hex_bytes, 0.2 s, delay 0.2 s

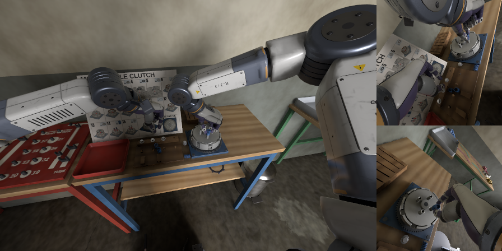R 83 365 391, 1 100 1, 98 -2 17, 4, tips 15 34 124, 16 61 125, 7 45 63, -10 42 56, -22 41 51. L -119 329 368, 0 100 0, -53 0 -85, 3, tips 15 -33 125, 16 -60 125, 7 -44 74, -10 -40 66, -22 -39 60. Base. Camera 1306, 0 65 76, 100 0 0

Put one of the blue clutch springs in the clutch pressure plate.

7FF7FF842800800800FFF800800800800800800800800800800800800800800800800800800800800800F67800800800800800800800800800800800800800800800800800800
